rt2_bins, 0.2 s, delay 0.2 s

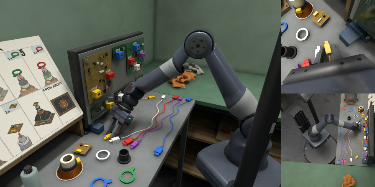R 352 496 18, -19 62 -76, 95 30 1, 27. Camera -342 629 552, 84 -34 -44, -37 -93 0

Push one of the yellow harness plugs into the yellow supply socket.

0 128 128 128 128 128 128 254
